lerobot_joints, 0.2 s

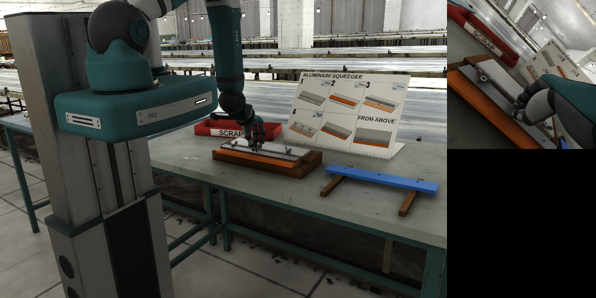R joints -92 57 120 -44 0, 25 507 78, -1 18 -98, -4 98 18, 7, tips 16 34 124, 21 55 125, 4 56 125. Torso joints 831. Base. Camera 640 -432 460, -59 74 -33, 79 61 -6
{"j1.pos": -92.3, "j2.pos": 57.4, "j3.pos": 120.0, "j4.pos": -44.5, "j5.pos": -0.1, "grip.pos": 7, "thumb_x.pos": 15.6, "thumb_y.pos": 33.8, "thumb_z.pos": 124.1, "index_x.pos": 21.1, "index_y.pos": 54.7, "index_z.pos": 124.8, "middle_x.pos": 4.2, "middle_y.pos": 56.3, "middle_z.pos": 124.9, "t1.pos": 830.9, "forward.pos": 0.0, "left.pos": 0.0, "turn_left.pos": 0.0}

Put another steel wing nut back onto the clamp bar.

{"j1.pos": -92.2, "j2.pos": 58.0, "j3.pos": 119.5, "j4.pos": -44.7, "j5.pos": -0.2, "grip.pos": 0, "thumb_x.pos": 16.3, "thumb_y.pos": 40.6, "thumb_z.pos": 122.2, "index_x.pos": 20.5, "index_y.pos": 51.1, "index_z.pos": 123.6, "middle_x.pos": 4.7, "middle_y.pos": 54.0, "middle_z.pos": 123.9, "t1.pos": 831.0, "forward.pos": -0.1, "left.pos": 0.0, "turn_left.pos": 0.0}
